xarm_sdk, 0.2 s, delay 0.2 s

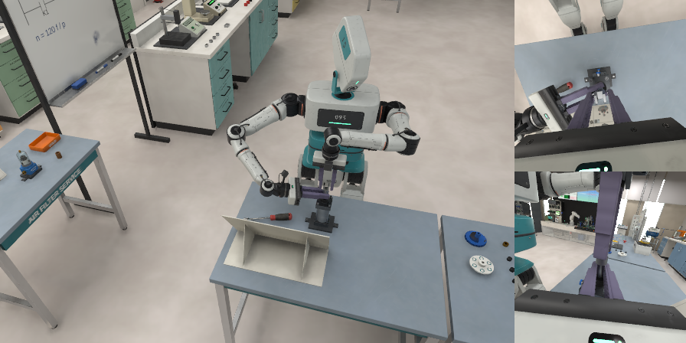R 430 -26 190, -16 98 -14, 99 16 0, 15. L 430 -29 239, 1 0 -100, 7 100 0, 37. Base. Camera 1636 -54 1348, -74 -17 -65, -20 98 -3
right.set_servo_cartesian([429.7, -26.4, 189.8, -179.9, -82.1, 99.3])
right.set_gripper_position(101)
left.set_servo_cartesian([430.2, -29.2, 238.9, 179.9, 0.3, 175.8])
left.set_gripper_position(244)
base.move(0.0, 0.0, 0.0)

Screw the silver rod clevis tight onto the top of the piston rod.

right.set_servo_cartesian([429.7, -26.6, 189.9, -179.7, -82.0, 99.2])
right.set_gripper_position(333)
left.set_servo_cartesian([430.4, -29.1, 238.9, 179.9, 0.3, 175.8])
